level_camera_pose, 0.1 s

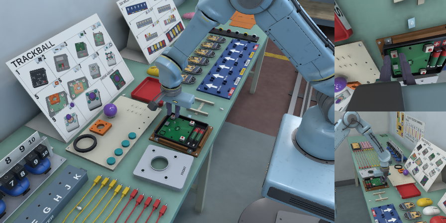R 13 633 745, 0 100 0, 90 0 -44, 18. Camera 680, 0 65 76, 100 0 0
R503658436500600500590500456018

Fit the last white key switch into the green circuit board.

R500653435498600499588501453018
